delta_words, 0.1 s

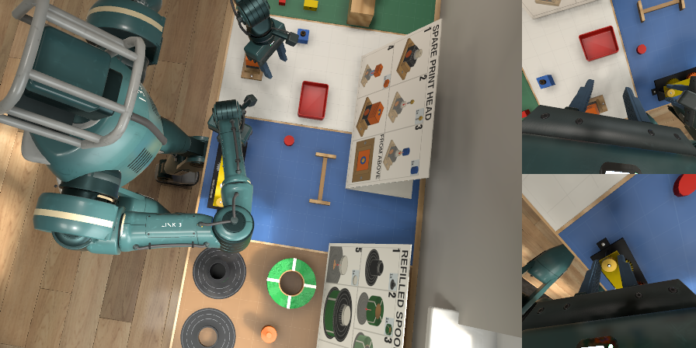R -73 1309 394, 0 100 0, 89 0 -46, 31. L 46 1193 564, 27 94 -21, -63 1 -78, 54. Base. Camera 1368, 1 98 22, 100 -1 0

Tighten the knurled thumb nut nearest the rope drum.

R right 0 close 17 L right 0
